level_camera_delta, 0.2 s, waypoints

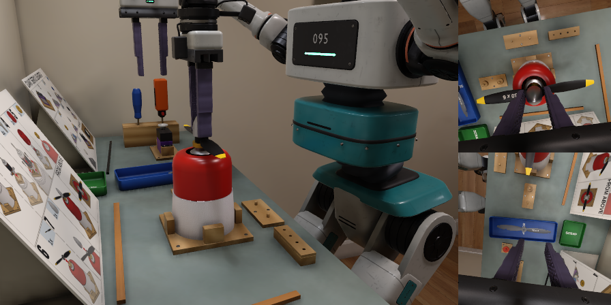R -182 73 931, 0 100 0, -94 0 -34, 42. L -51 155 681, 0 100 0, 31 0 -95, 39. Base. Camera 360, 0 28 96, 100 0 0

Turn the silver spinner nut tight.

R500500500500500500500 L500499500500445500500
